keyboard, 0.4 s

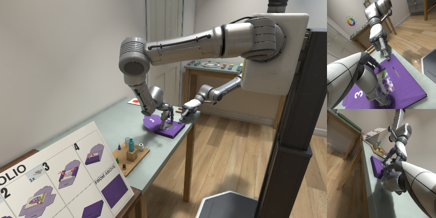R 141 593 1116, -29 94 -20, -76 -35 -55, 0, tips 27 86 102, 31 120 130, 5 43 70, -11 41 63. L 26 565 1038, 1 100 0, -48 1 -88, 65, tips 10 4 134, 16 -108 135, 7 -47 79, -11 -43 70. Base. Camera 1398, 0 41 91, 100 -1 0

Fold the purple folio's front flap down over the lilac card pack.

R> f1 w1 index 1 -1 0 L> d1 r5 w2 x1
